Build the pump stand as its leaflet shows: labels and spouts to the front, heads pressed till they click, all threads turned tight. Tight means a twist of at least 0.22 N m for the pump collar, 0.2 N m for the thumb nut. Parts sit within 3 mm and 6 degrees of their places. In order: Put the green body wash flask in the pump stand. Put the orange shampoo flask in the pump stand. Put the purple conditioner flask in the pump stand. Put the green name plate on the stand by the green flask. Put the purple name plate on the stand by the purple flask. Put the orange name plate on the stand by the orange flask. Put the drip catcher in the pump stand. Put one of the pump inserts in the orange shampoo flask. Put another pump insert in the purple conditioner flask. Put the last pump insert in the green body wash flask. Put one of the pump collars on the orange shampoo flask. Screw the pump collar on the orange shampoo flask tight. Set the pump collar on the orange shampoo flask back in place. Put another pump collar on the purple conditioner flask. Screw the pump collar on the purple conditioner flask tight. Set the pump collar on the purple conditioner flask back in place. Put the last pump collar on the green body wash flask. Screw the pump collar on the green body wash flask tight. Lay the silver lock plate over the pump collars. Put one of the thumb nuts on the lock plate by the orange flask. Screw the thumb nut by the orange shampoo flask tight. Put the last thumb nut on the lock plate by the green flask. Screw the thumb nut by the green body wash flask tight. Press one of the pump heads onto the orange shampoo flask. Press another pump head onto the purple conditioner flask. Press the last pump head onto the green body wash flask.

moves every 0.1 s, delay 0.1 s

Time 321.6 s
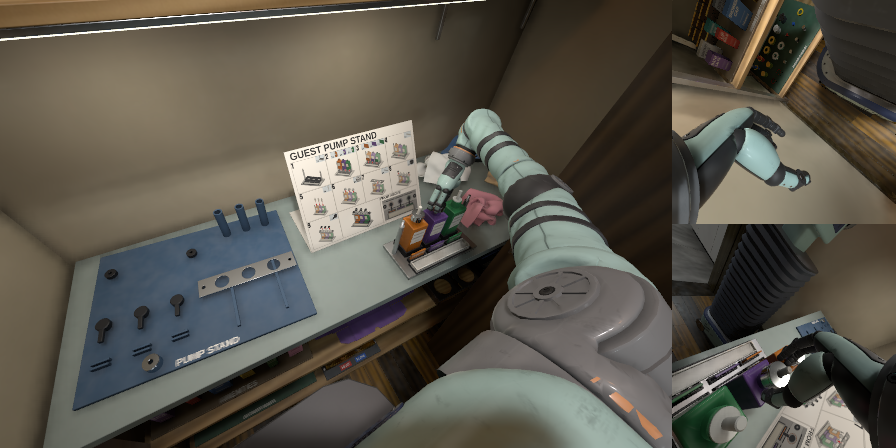C548 R571623381499600500429500430043t513512604i520567605m506567605e582573329 L427717190505585447541450424039t513496604i512425605m506464562e465613158 E469546

hold
R499498499500501499500t500503500i500497500m500498500
Rt500505500i500495500m500495500
R499499499500501500500t500505500i500495500
R499499499500502500500t500504500i500494500m500495500
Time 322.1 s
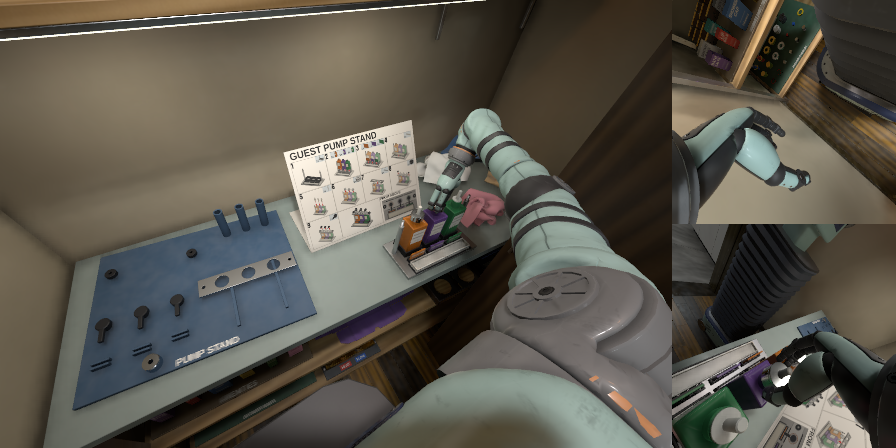C548 R571623381500600500428500431035t513515604i520563606m506563605e582573328 L427717190505585447541450424039t513496604i512425605m506464562e465613158 E469546

Rt500504500i500494500m500495500
R499498500500502500500t500504500i500494500m500496500
R499498500500505500500t500499500i500499500m500495500
R499498499500510500500t500505499i499497499m500498499
R499499499500523500500t501512497i499494498m499496498
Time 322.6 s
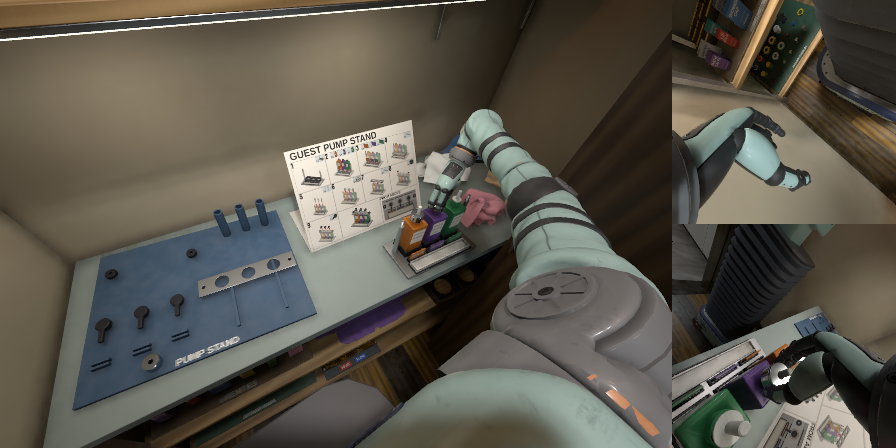C548 R571623381500600500422500438029t513516605i520558606m506559605e584574327 L427717190505585447541450424039t513496604i512425605m506464562e465613158 E469546

R500499499500536500500t502518496i499492498m499495498
R501498499500545500500m499494498e536512466
R500498499501550501500i499492498m500492498
R500498499501552501500
R500499499501552500500
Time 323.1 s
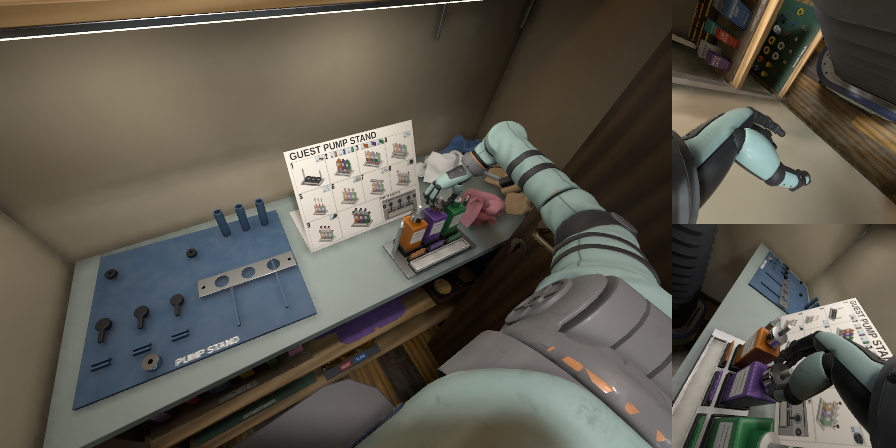C548 R571624381501600499401501516026t512519604i521557605m506559605e602578309 L427717190505585447541450424039t513496604i512425605m506464562e464613158 E469546

R499499499501553500500
R499499500501553501500e523491469
R499499500501552501500
R499499499501552500500e511487488
R498499499500552500500
